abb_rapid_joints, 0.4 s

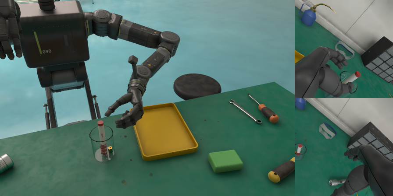R joints 133 23 -80 85 -94 98 -119, 524 -66 362, 0 0 -100, 100 0 0, 96, tips 15 -12 123, 21 106 124, 4 106 125, -13 107 122, -28 104 102. L joints 74 60 -75 108 8 -18 152, 612 147 130, 36 -91 -21, -93 -37 0, 42, tips 15 -18 124, 24 -75 125, 6 -75 125, -10 -40 66, -22 -39 60. Torso joints 183. Camera 1157 54 588, -77 28 -57, 34 94 1
T_ROB_R: MoveAbsJ [133.0,23.2,-80.3,84.7,-93.8,98.1,-119.1], vmax, fine, tool0;
T_ROB_R: g_MoveTo 96.0;
T_ROB_R: Set_thumb [14.9,-12.0,123.1];
T_ROB_R: Set_index [21.1,105.6,124.2];
T_ROB_R: Set_middle [3.9,106.3,125.3];
T_ROB_R: Set_ring [-12.6,106.7,121.6];
T_ROB_R: Set_little [-28.2,104.3,102.2];
T_ROB_L: MoveAbsJ [73.5,59.6,-75.0,108.5,7.6,-18.2,152.1], vmax, fine, tool0;
T_ROB_L: g_MoveTo 41.9;
T_ROB_L: Set_thumb [15.1,-18.1,124.3];
T_ROB_L: Set_index [23.6,-75.3,125.2];
T_ROB_L: Set_middle [5.8,-74.7,125.3];
T_ROB_L: Set_ring [-10.0,-40.4,66.2];
T_ROB_L: Set_little [-21.7,-38.9,59.7];
Set_torso [183.1];

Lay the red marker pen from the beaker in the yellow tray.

T_ROB_L: MoveAbsJ [72.9,59.1,-74.3,108.5,7.1,-18.5,152.3], vmax, fine, tool0;
T_ROB_L: g_MoveTo 39.4;
T_ROB_L: Set_thumb [15.0,-21.6,124.3];
T_ROB_L: Set_index [23.6,-73.3,125.2];
T_ROB_L: Set_middle [5.8,-71.7,125.3];
T_ROB_L: Set_ring [-10.0,-40.7,66.3];
T_ROB_L: Set_little [-21.4,-38.9,59.8];
